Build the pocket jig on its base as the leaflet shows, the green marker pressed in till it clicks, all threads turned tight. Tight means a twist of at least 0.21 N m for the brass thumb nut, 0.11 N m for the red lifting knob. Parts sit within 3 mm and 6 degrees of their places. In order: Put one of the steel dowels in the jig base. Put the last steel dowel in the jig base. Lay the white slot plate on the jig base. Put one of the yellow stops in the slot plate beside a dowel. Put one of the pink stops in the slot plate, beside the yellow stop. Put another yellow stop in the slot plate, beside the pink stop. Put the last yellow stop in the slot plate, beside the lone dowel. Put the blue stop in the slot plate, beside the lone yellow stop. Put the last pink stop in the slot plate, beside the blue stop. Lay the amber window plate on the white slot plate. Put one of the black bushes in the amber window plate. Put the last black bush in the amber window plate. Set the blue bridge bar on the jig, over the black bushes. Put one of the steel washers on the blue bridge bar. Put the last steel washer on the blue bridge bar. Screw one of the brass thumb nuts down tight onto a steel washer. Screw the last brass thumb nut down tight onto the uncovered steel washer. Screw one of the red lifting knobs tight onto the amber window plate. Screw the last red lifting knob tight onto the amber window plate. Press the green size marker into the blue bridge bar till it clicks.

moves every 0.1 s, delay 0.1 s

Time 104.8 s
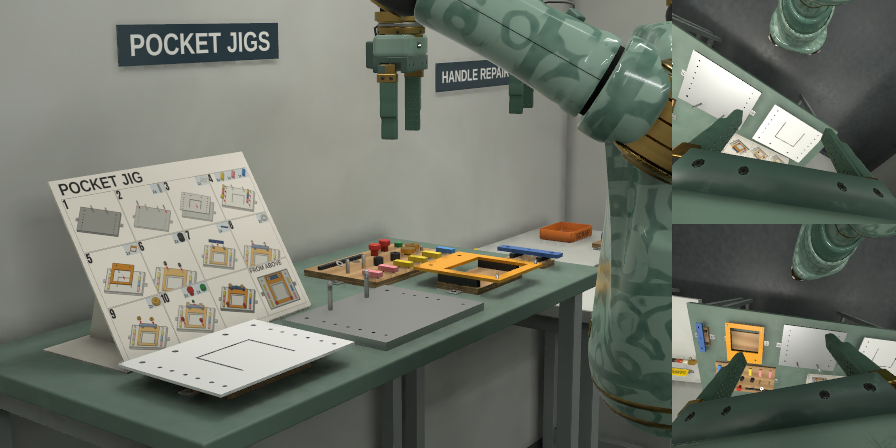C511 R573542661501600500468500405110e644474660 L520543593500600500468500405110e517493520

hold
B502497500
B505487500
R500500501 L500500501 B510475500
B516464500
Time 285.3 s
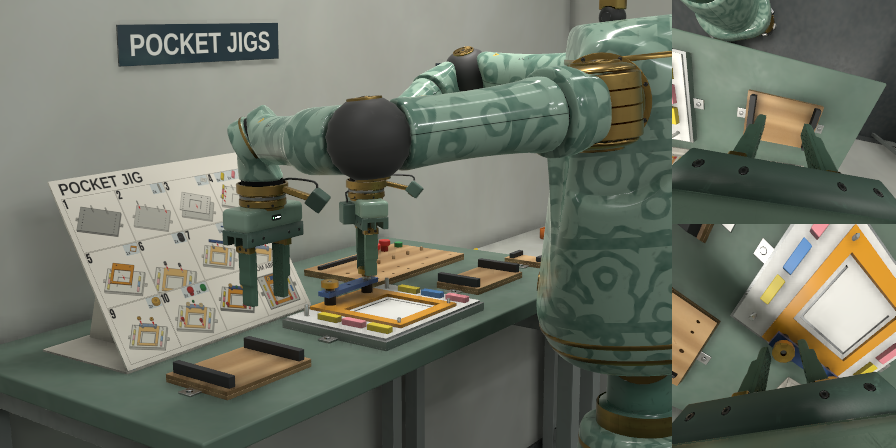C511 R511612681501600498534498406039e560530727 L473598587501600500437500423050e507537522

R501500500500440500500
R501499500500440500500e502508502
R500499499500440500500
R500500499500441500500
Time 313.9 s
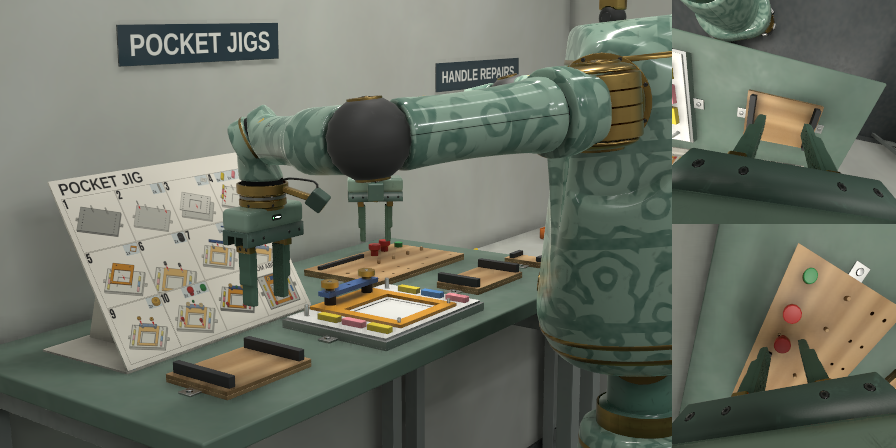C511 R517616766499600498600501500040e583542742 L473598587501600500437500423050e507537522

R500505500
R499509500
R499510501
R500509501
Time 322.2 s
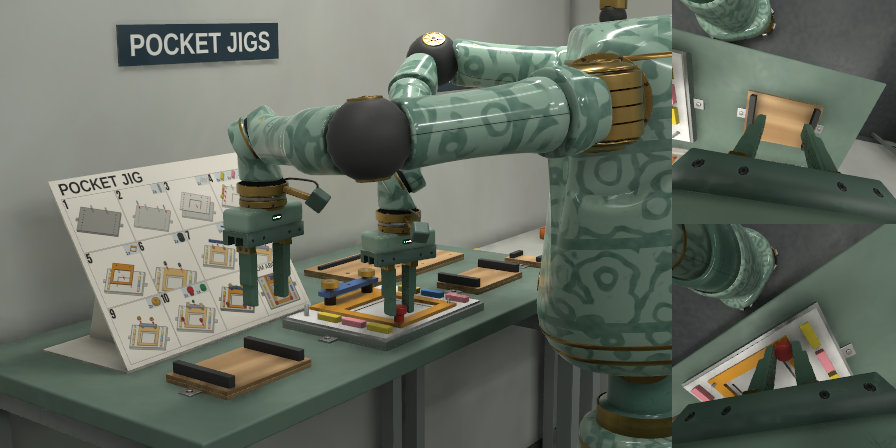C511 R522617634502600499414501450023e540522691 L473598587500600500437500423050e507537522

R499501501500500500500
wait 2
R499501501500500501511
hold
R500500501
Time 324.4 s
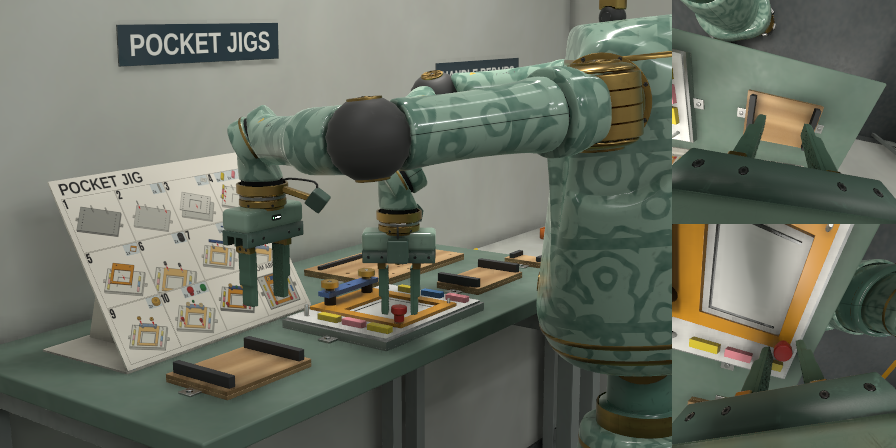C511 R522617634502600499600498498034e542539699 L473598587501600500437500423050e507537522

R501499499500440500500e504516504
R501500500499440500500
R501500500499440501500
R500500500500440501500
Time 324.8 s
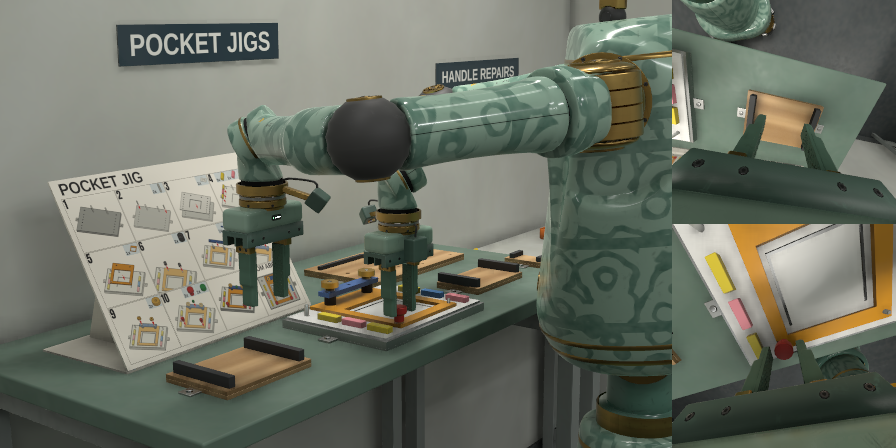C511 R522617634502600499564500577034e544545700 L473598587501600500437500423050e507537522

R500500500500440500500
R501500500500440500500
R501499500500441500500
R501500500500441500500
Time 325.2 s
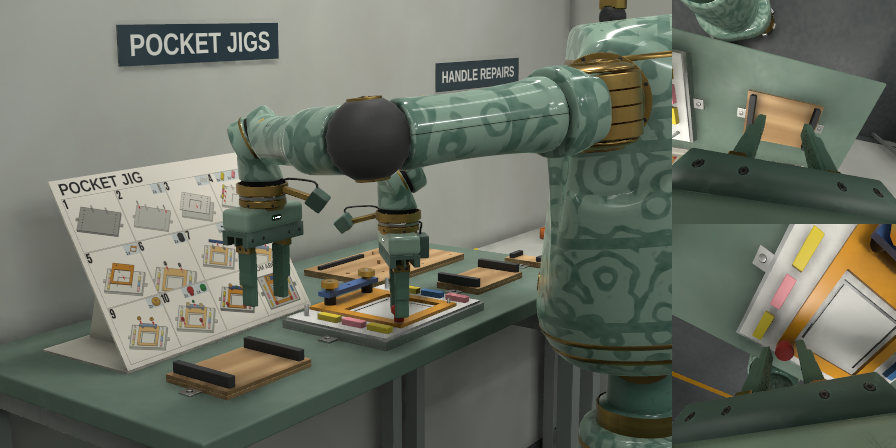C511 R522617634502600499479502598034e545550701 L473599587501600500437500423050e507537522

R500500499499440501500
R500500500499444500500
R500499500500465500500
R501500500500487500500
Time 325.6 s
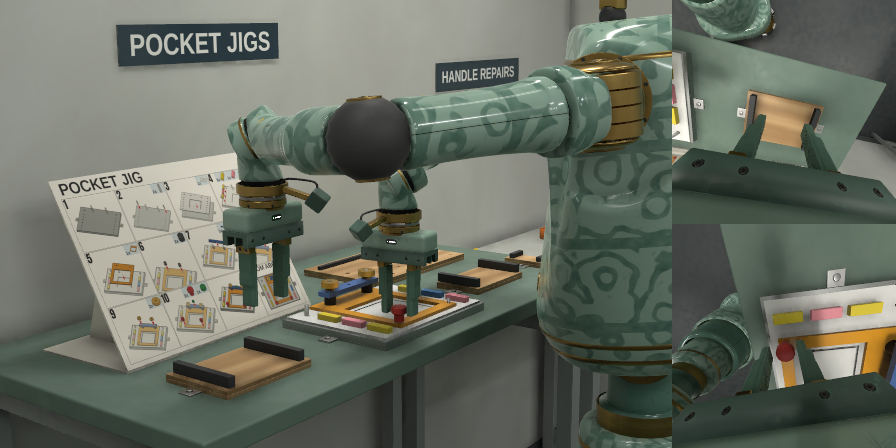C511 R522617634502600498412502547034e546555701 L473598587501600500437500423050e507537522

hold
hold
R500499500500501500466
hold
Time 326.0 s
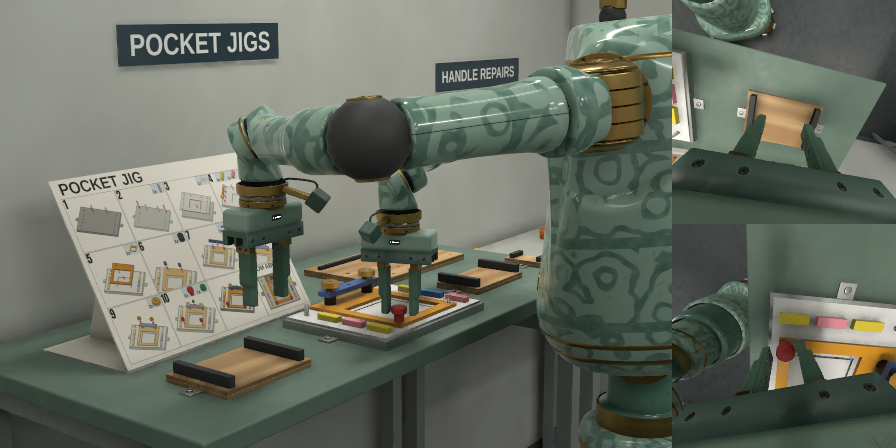C511 R522617634502600498407502536034e547555701 L473598587501600500437500423050e507537522

hold
hold
R502500499500504500500
R502500499500525500500
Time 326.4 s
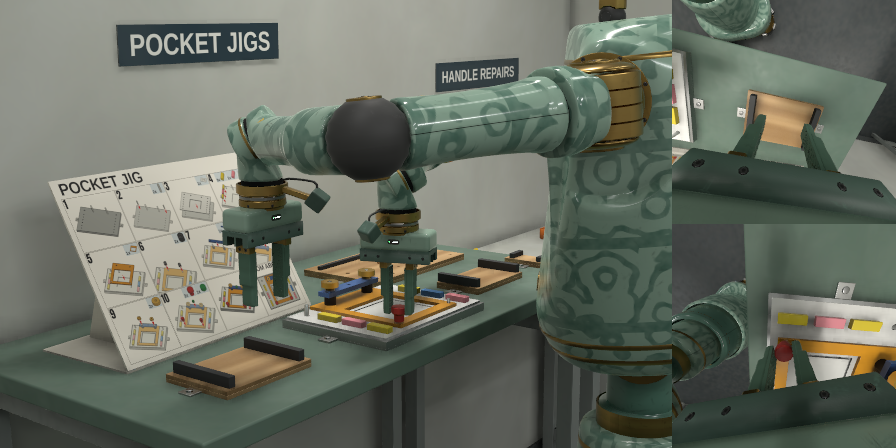C511 R522617634501600499407502537023e546555701 L473599587501600500437500423050e507537522

R502500499500547500500
R502500499500558500500
R502500499500560500500
R502500499500560500500
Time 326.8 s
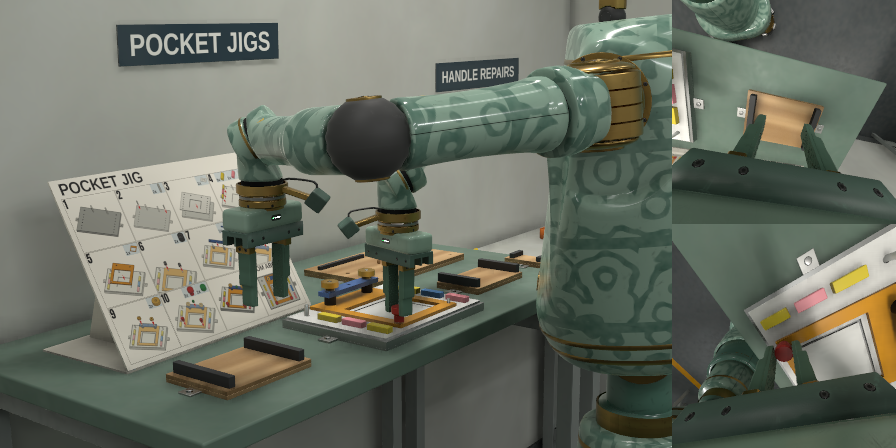C511 R522617634501600499452502588023e545552701 L473599587501600500437500423050e507537522

R502500499500561500500
R502500499500561500500
R502500499500560500500
R502500499500560500500
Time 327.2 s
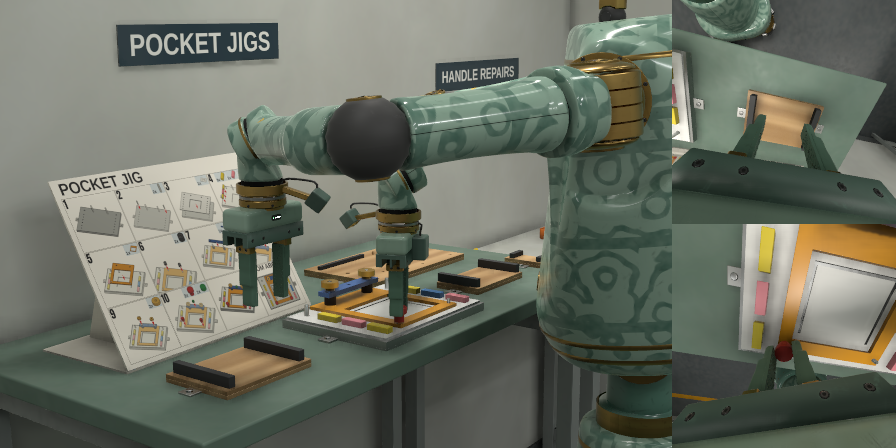C511 R522617634501600499538501592023e544547701 L473599587501600500437500423050e507537522

R502500499500561500500
R502500499500561500500
R501500499499561500500
R501500499499561500500
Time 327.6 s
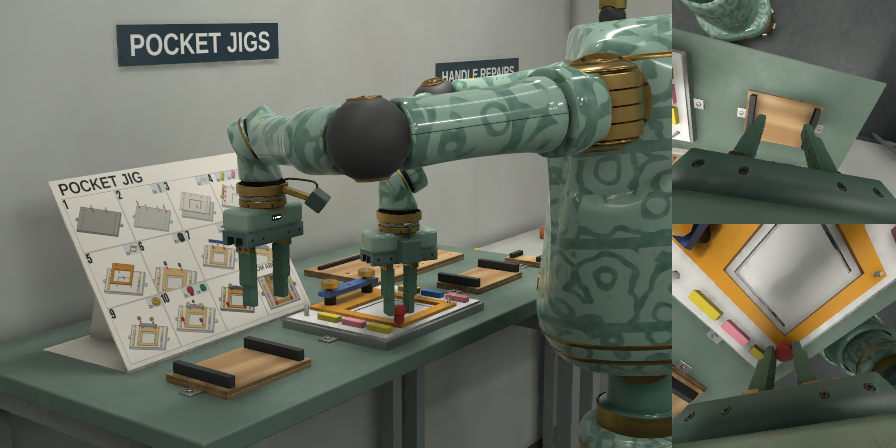C511 R522617634501600499596500528023e543541700 L473599587501600500437500423050e507537522

R501500499500560500500
R501500499500560500500
R501500499500560500500
R501500499500560500500e498491496
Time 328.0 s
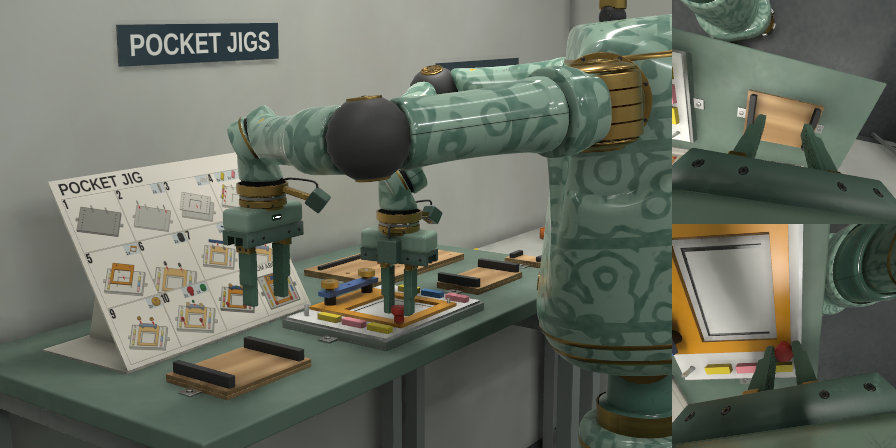C511 R522617634501600499581499442023e541536698 L473598587501600500437500423050e507537522

R500500499500560500500
R500500499500560501500
R500500499500560501500
R500500500500560500500
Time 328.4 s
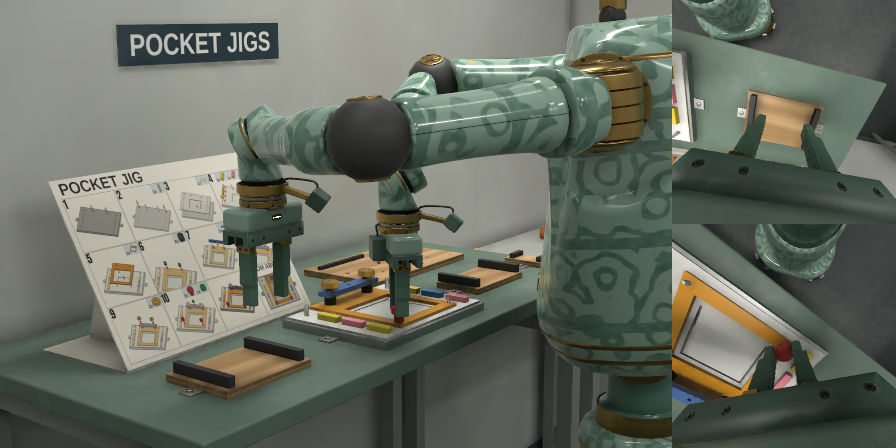C511 R522617634501600499505499400023e541531696 L473598587500600500437500423050e507537522

R500500500500560500500
R500500500500560501500
R500500500500556501500
R500500500500534500500
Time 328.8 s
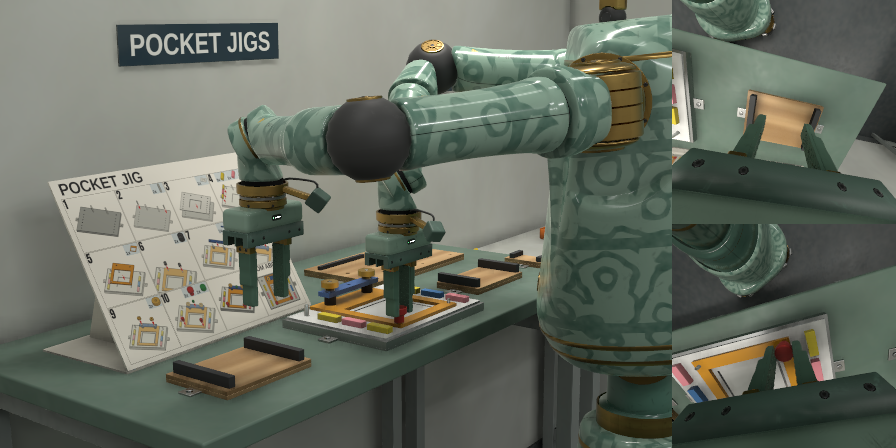C511 R522617634502600499425501434023e540525693 L473598587501600500437500423050e507537522

R500500500500512500500
hold
hold
R500500500500500500511
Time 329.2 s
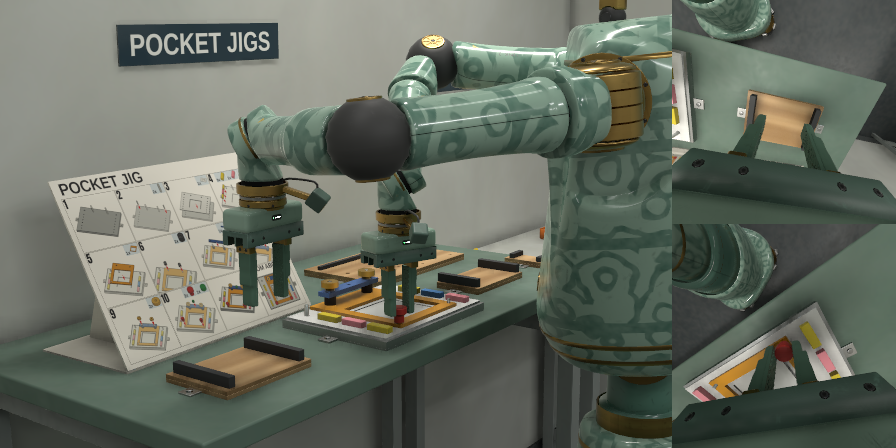C511 R522617634502600499413501450023e540523691 L473598587501600500437500423050e507537522

hold
R501499500500496500500
R501499500500475501500
R501500500500452501500
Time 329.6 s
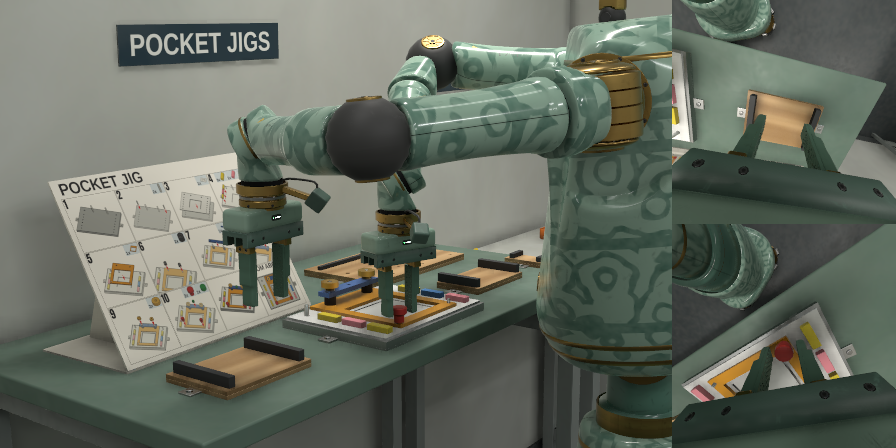C511 R522617634502600499417501444034e540523691 L473598587501600500437500423050e507537522

R501500500500442500500
R500500500500440499500
R500500500500440500500
R500499500500440500500
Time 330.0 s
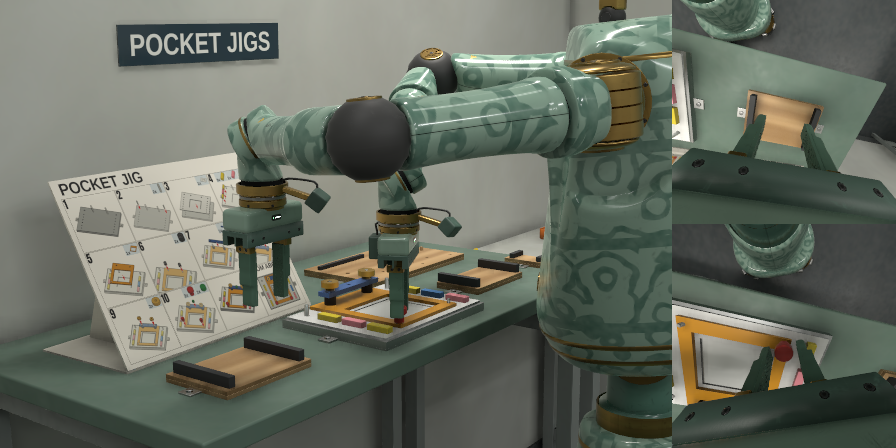C511 R522617634501600499488499401034e540528695 L473598587501600500437500423050e507537522

R501499500500441500500
R501500500500441500500
R501500499500440500500
R500500500500440500500
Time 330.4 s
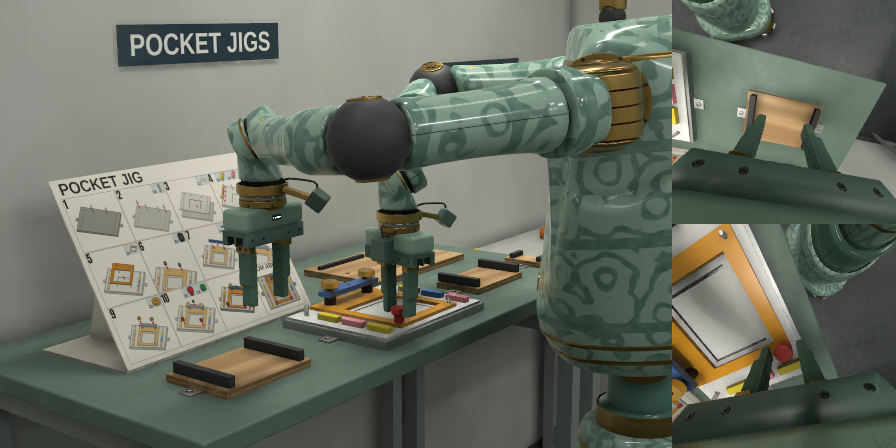C511 R522617634501600499570498428034e541534698 L473598587501600500437500423050e507537522

R500500500500441500500
R501500500500440500500
R501499500500440500500
R501500500500440500500
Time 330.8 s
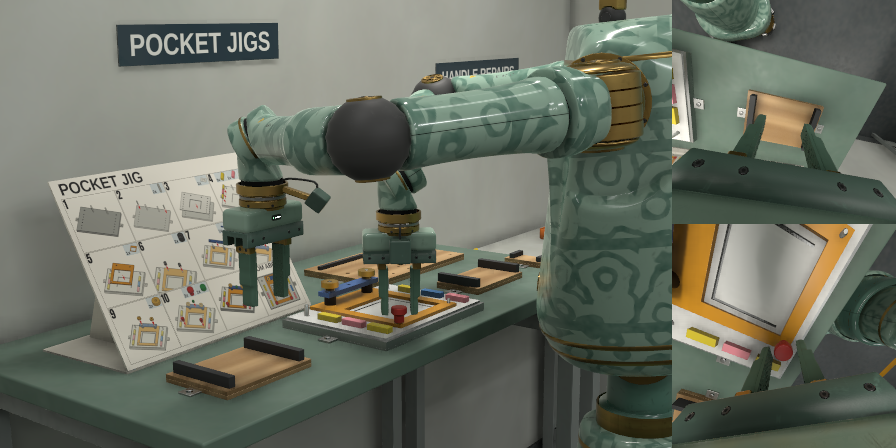C511 R522617634502600499599498510034e542540699 L473598587501600500437500423050e507537522

R500500500500440501500
R500500500500440501500
R501499500500440500500
R501499499500440500500e504515502
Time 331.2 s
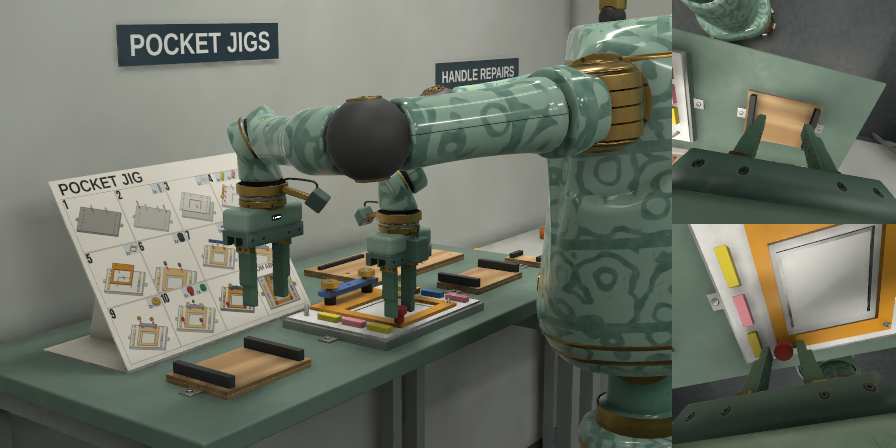C511 R522617634501600499555500584034e543545700 L473598587501600500437500423050e507537522

R501500499500440500500
R500500500500440500500
R500500500500441500500
R500500500499445500500
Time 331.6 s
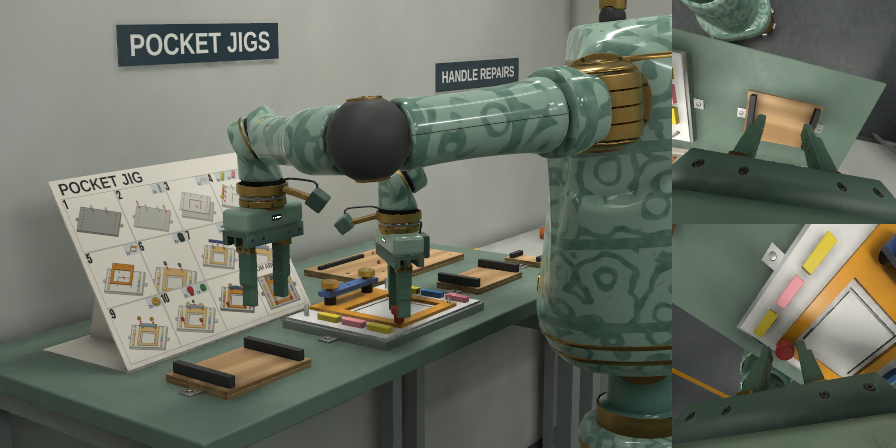C511 R522617634502600499468501595034e545551701 L473598587501600500437500423050e507537522

R500499500499465500500
R501500500500487500500
hold
hold
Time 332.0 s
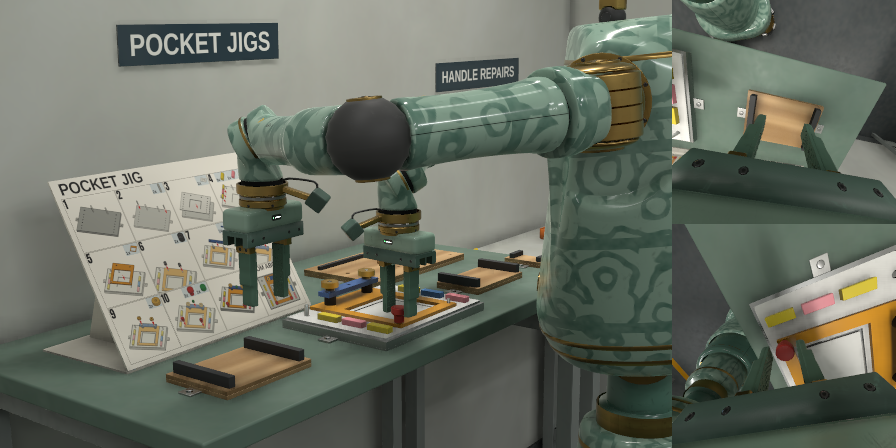C511 R522617634502600499432502573034e546553701 L473598587501600500437500423050e507537522

R500499500500501501466
hold
R501500500500500500500
hold
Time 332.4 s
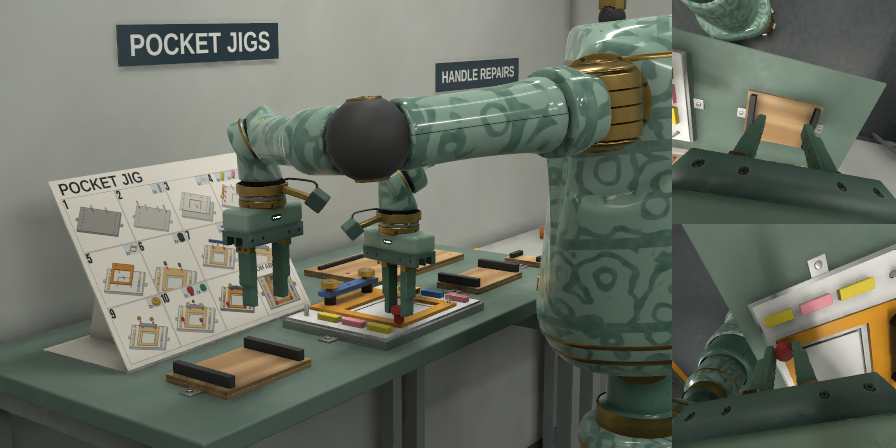C511 R522617634501600499432501574023e546553701 L473599587501600500437500423050e507537522

R502499499500504499500
R502500499499525499500
R502500499499547500500
R501500499500558500500
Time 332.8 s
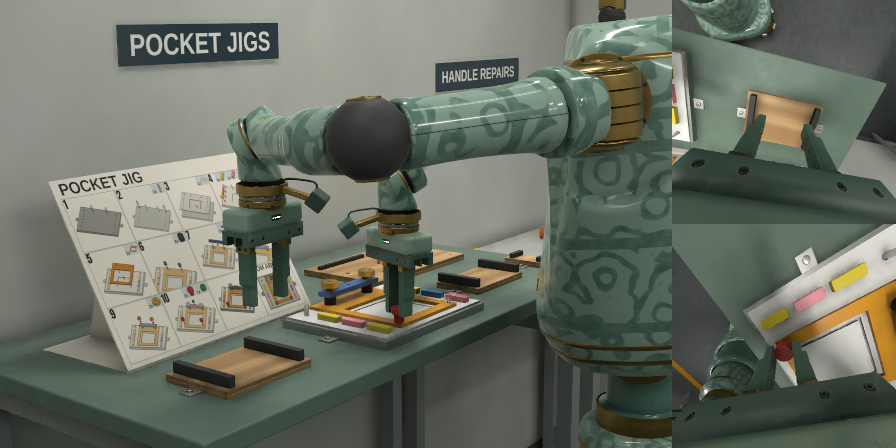C511 R522617634501600499453501588023e546553701 L473599587501600500437500423050e507537522

R501500499500560499500
R501500499499561500500
R501500499499560500500
R501500499499559500500
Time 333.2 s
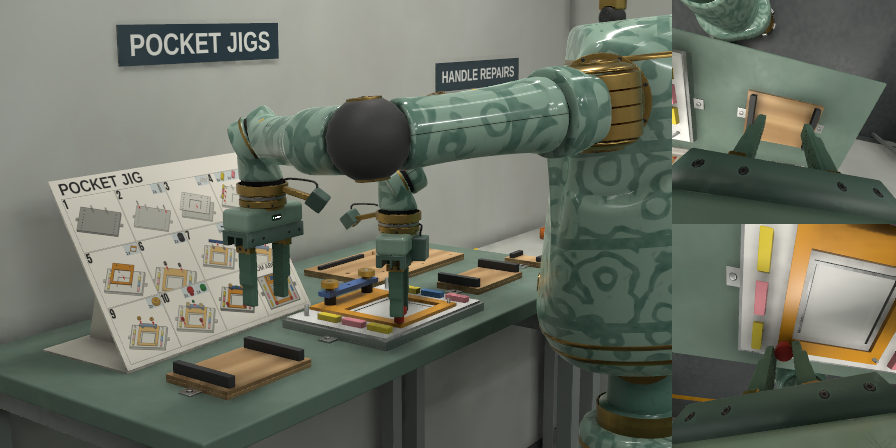C511 R522617634501600499539501592023e544547701 L473598587501600500437500423050e507537522

R501500499499560500500
R501500499499560500500
R501500499500560500500
R501500499500560500500
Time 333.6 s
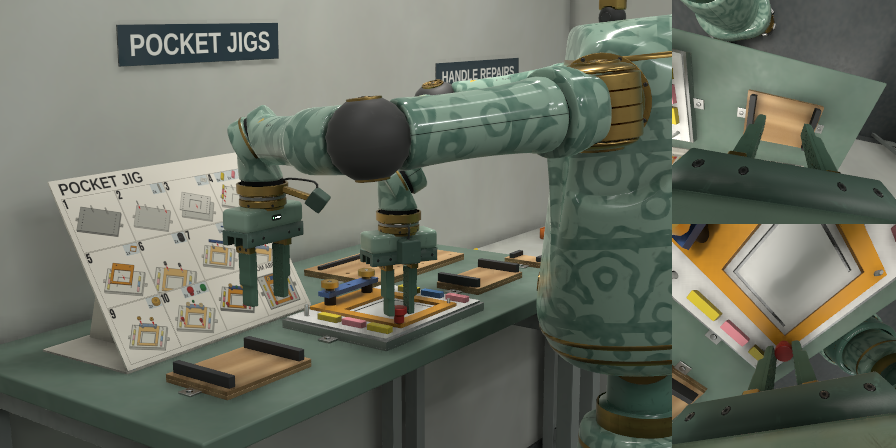C511 R522617634501600499596499527023e543542700 L473599587501600500437500423050e507537522

R501500499500560501500
R501500499500560501500
R501500499500560501500
R501500499500560501500
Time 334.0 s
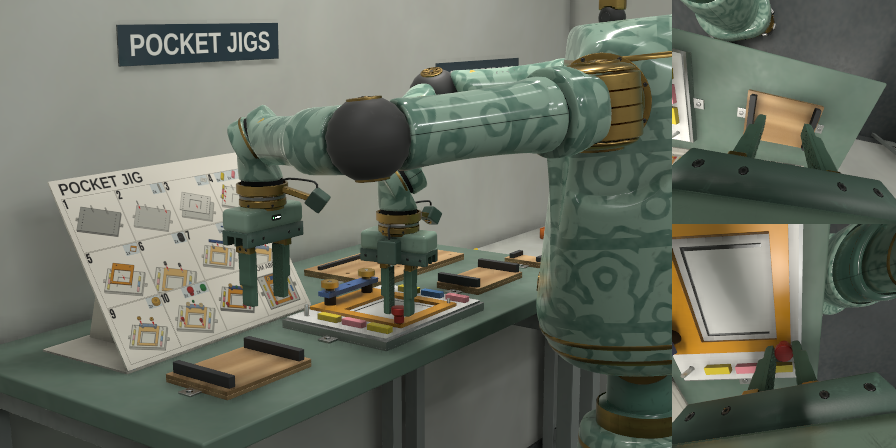C511 R522617634501600499581499442023e542537698 L473599587501600500437500423050e507537522

R501500499500560501500
R501500500500560500500
R500500500500560500500
R500500500500559500500
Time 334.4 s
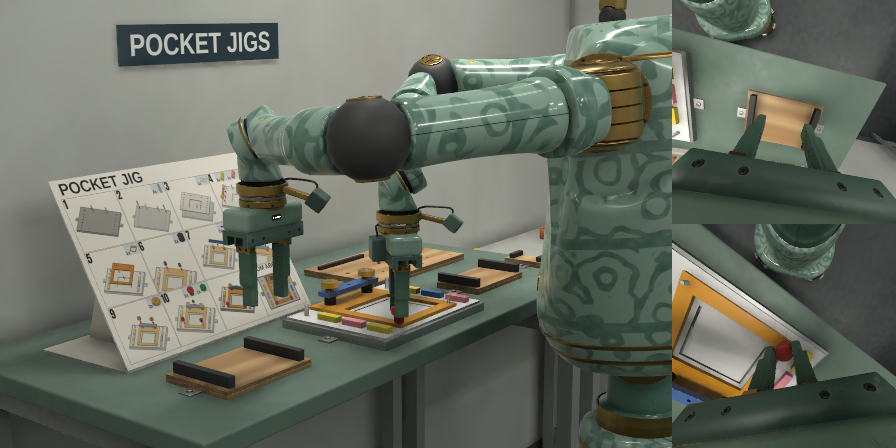C511 R522617634501600499505499400023e541531696 L473599587501600500437500423050e507537522

R500500500500560500500
R500500500500560500500
R500500500500556501500
R500499500500535501500
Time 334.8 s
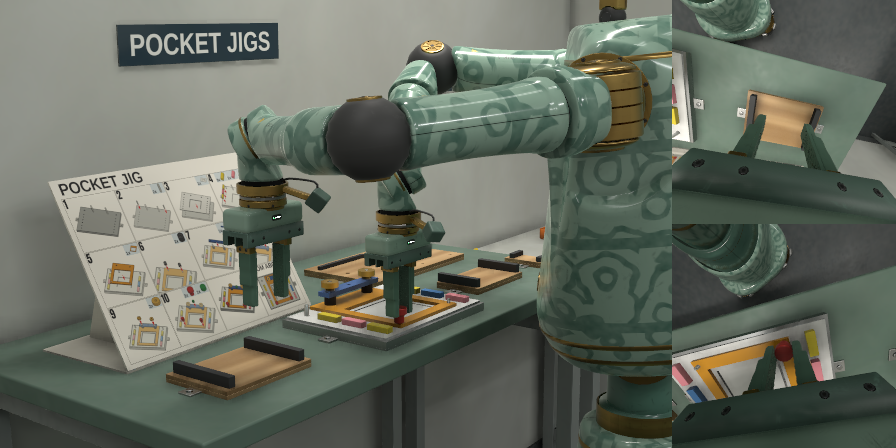C511 R522617634502600499426500433023e540525693 L473598587501600500437500423050e507537522

hold
R501499500500502500500
hold
hold
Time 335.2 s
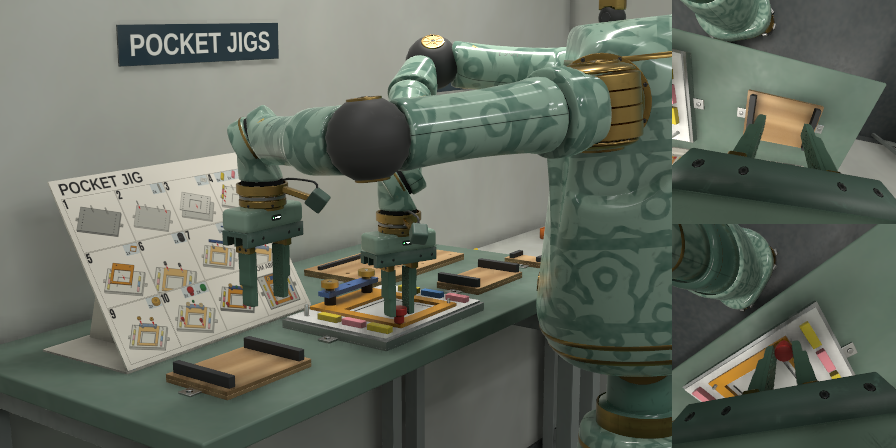C511 R522617634501600499413501451023e540523691 L473599587501600500437500423050e507537522

R500499500500499500511
hold
hold
R501500500
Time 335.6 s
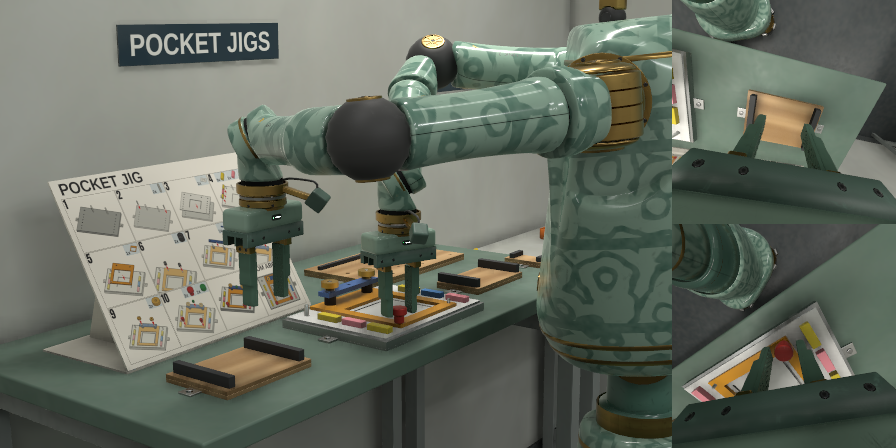C511 R522617634501600499414501450034e540523691 L473598587500600500437500423050e507537522

R501500500500496500500
R501500500500476500500
R500500500500453500500
R500500500500442500500
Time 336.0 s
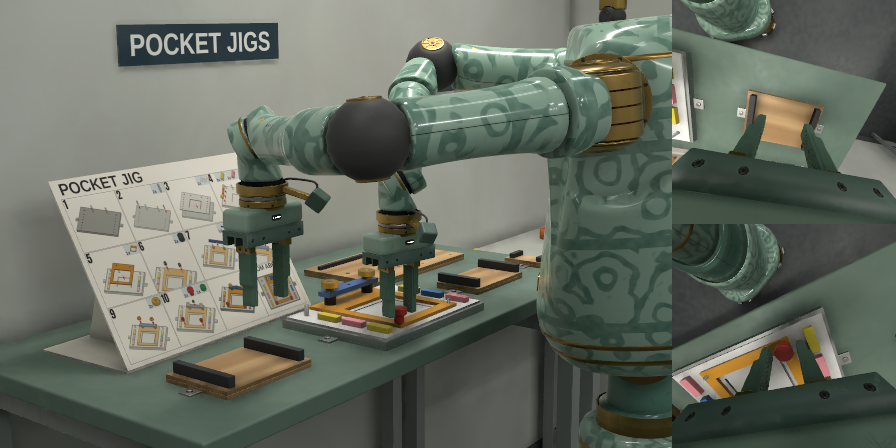C511 R522617634501600499428500430034e540524692 L473598587501600500437500423050e507537522

R500500500500440500500
R501500500500440500500e503518511
R501500500499440500500
R501500500500440500500
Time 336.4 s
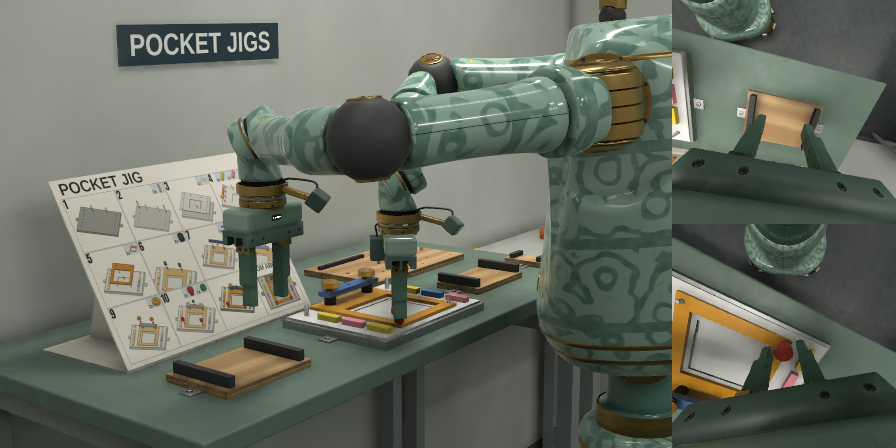C511 R522617634501600499510499401034e541531696 L473598587501600500437500423050e507537522

R501500499500441500500
R500499499500441500500
R500499500500440500500
R500500500500440500500
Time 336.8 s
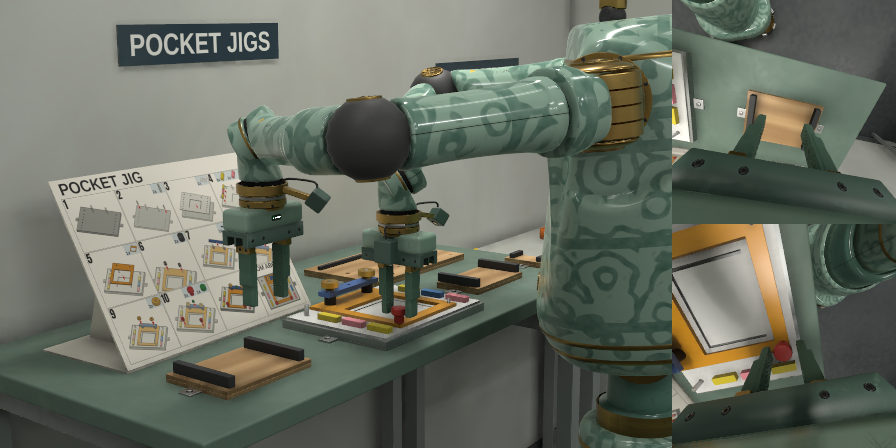C511 R522617634502600498584498445034e542537698 L473599587501600500437500423050e507537522

R501500500500440500500
R501500500500440501500
R501499500500440501500
R501500500500440500500
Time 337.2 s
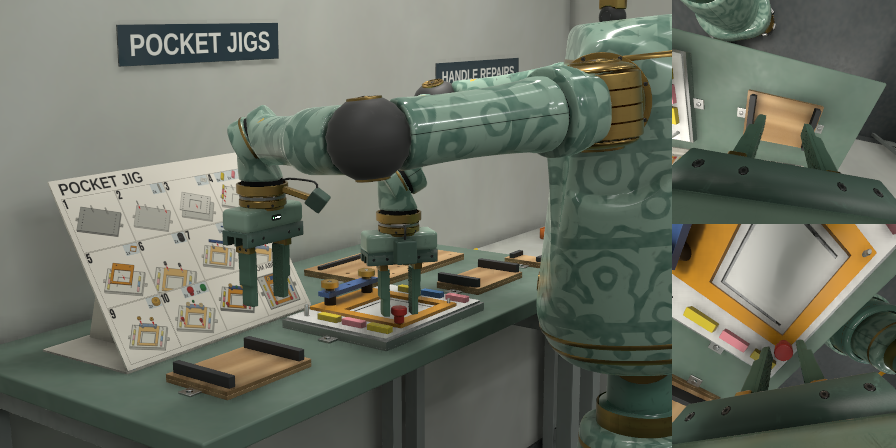C511 R522617634501600499595499532034e543542700 L473598587501600500437500423050e507537522

R500500500500441500500
R500500500500441500500
R500499499500440500500
R501500499500440501500e504515502
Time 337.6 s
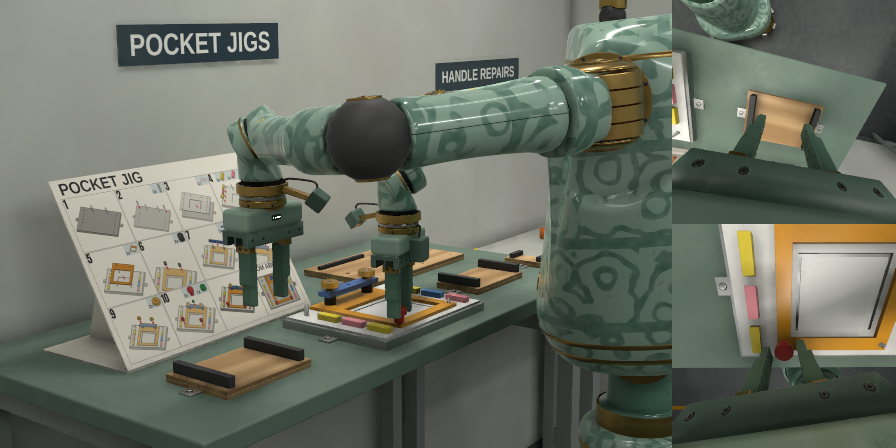C511 R522617634502600499535500594034e544547701 L473598587501600500437500423050e507537522

R501500500500440501500
R500499500500440500500
R500499500500445500500
R501500500500465500500
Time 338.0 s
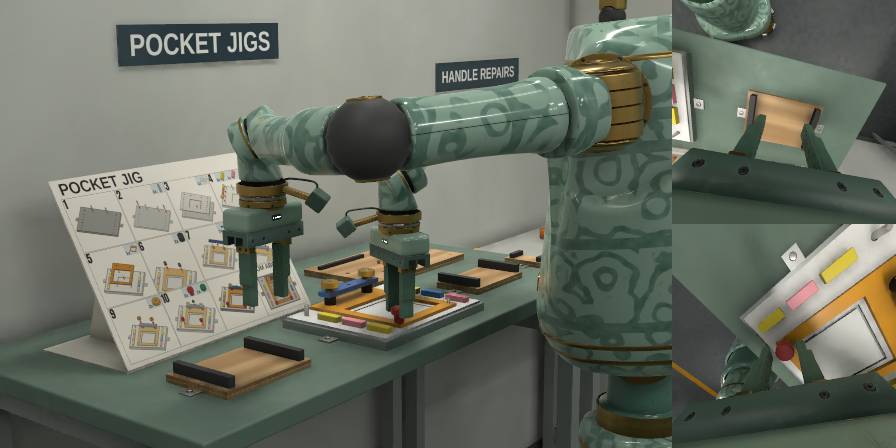C511 R522617634501600499449501586034e545552701 L473598587501600500437500423050e507537522

R501500500500487500500
hold
hold
R500500500500501500466
hold
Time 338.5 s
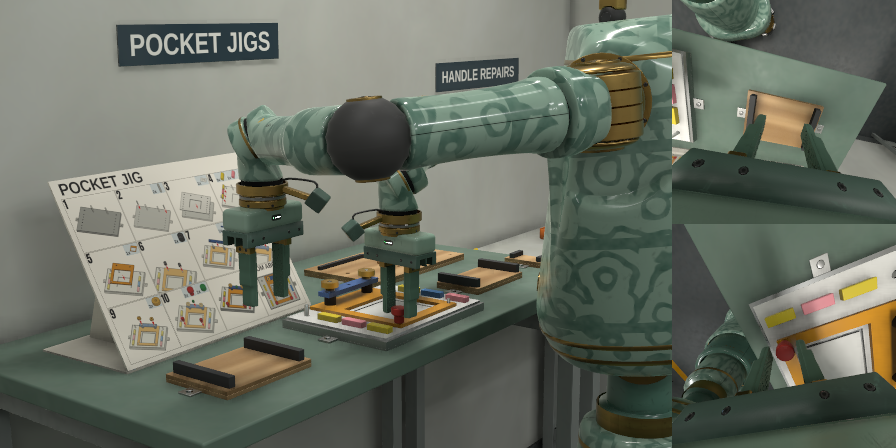C511 R522617634501600499432502573034e546554701 L473598587501600500437500423050e507537522

hold
hold
R502499499499504500500
R502499499499525500500
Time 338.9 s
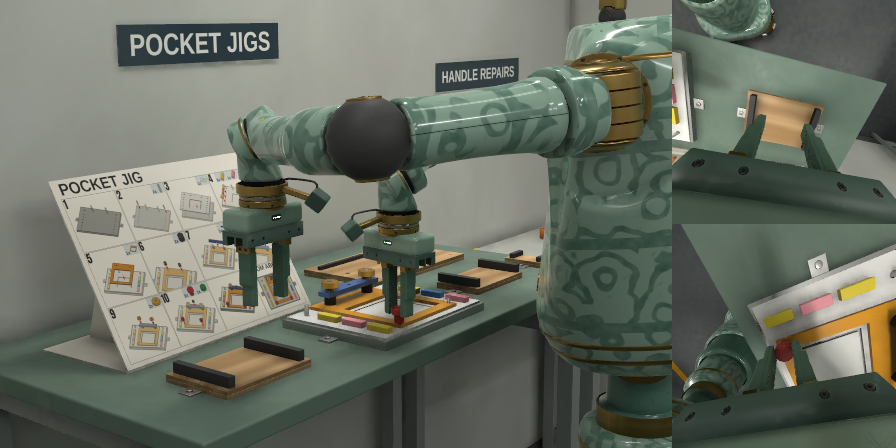C511 R522617634501600499432501574023e546554701 L473599587501600500437500423050e507537522

R502499499499547500500
R502499499500558500500
R501499499500560499500
R501499499499560499500
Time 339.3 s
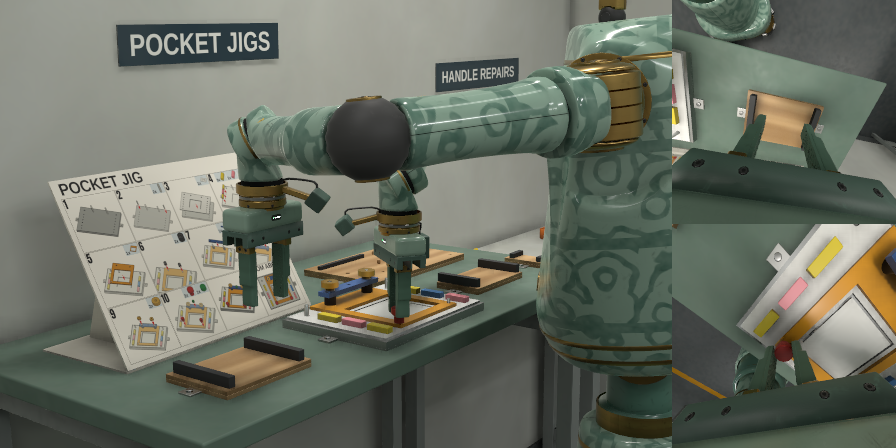C511 R522617634501600499484501599023e545551701 L473599587501600500437500423050e507537522

R501499499499560500500
R501499499500560500500
R501499499500560500500
R501499499499560501500
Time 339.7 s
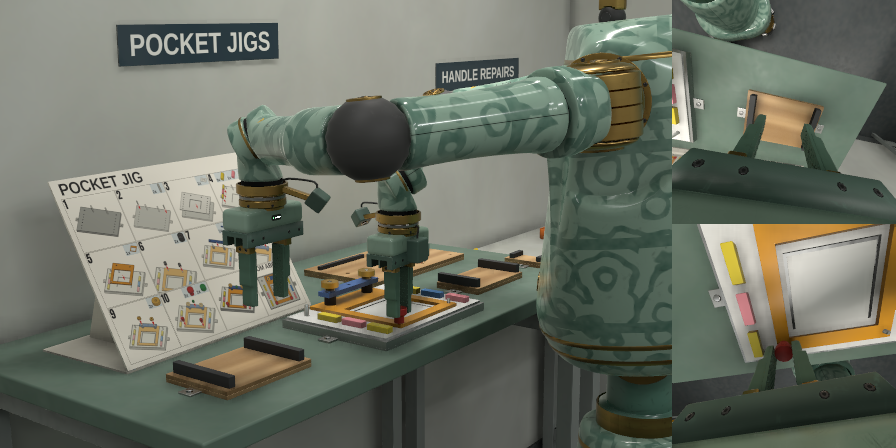C511 R522617634501600499567500574023e543545700 L473599587501600500437500423050e507537522

R501499499500560501500
R501499499500560500500
R501499499499560501500e498492497
R501499499499559501500
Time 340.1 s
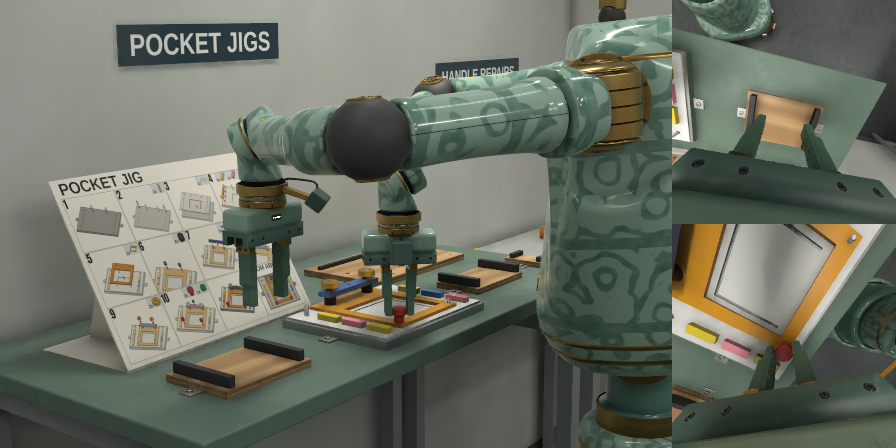C511 R522618634501600499600499493023e542540699 L473599587501600500437500423050e507537522

R501499499500560501500
R501499499500561500500
R501499500500561500500
R501499500499561500500
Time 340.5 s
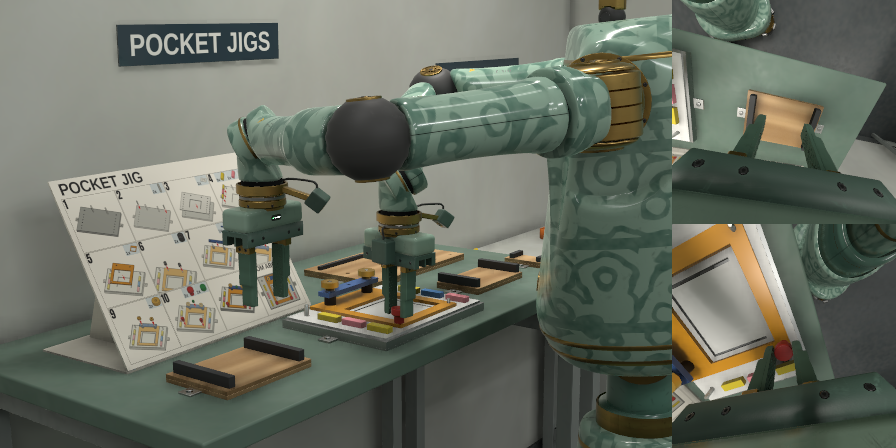C511 R522618634501600499558499419024e541535698 L473599587501600500437500423050e507537522

R501499500499561500500
R501499500500561500500
R501499500500562500500
R500500500500562500500
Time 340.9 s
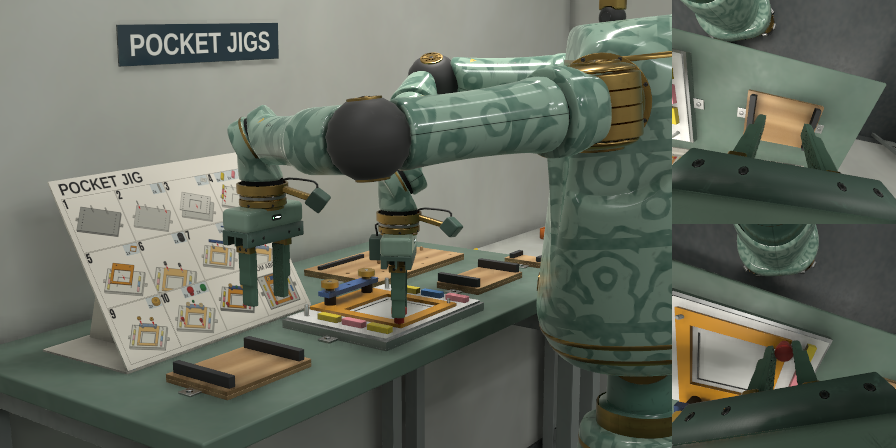C511 R522617634501600499473500404024e540530695 L473598587501600500437500423050e507537522

R500500500500557500500
R500499501500536500500
R500499500500514501500
hold
